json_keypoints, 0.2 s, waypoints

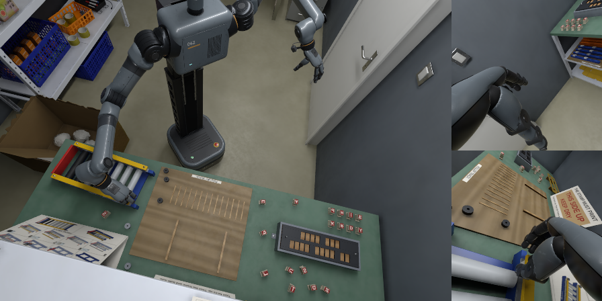R 443 -587 107, -1 0 -100, 91 42 -1, 32, tips 17 23 123, 26 71 125, 6 72 125, -13 40 67. L 398 444 323, 0 0 -100, -90 -43 0, 96, tips 17 13 122, 29 -106 123, 6 -107 125, -18 -107 121. Base. Camera 855 -434 1178, -32 30 -90, 54 84 9
{"right": {"points": [444.1, -587.0, 227.3, 419.7, -598.4, 107.5, 466.8, -576.5, 107.1], "thumb": [17.4, 23.0, 123.5], "index": [25.8, 71.4, 124.5], "middle": [5.6, 71.6, 124.6], "ring": [-13.1, 40.3, 66.7]}, "left": {"points": [397.8, 444.3, 443.1, 345.8, 419.0, 323.0, 450.4, 469.1, 323.1], "thumb": [16.9, 12.7, 122.0], "index": [29.1, -106.0, 123.5], "middle": [5.6, -106.9, 124.6], "ring": [-18.0, -107.0, 121.0]}, "base": [0.0, 0.0, 0.000]}

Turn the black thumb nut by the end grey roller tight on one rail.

{"right": {"points": [444.9, -603.7, 226.2, 420.1, -614.7, 106.4, 467.8, -592.5, 106.1], "thumb": [17.4, 22.0, 123.5], "index": [25.7, 71.5, 124.5], "middle": [5.6, 71.7, 124.6], "ring": [-13.1, 40.3, 66.8]}, "left": {"points": [397.6, 442.9, 443.6, 345.6, 417.8, 323.5, 450.2, 467.8, 323.7]}, "base": [0.1, 0.0, 0.001]}
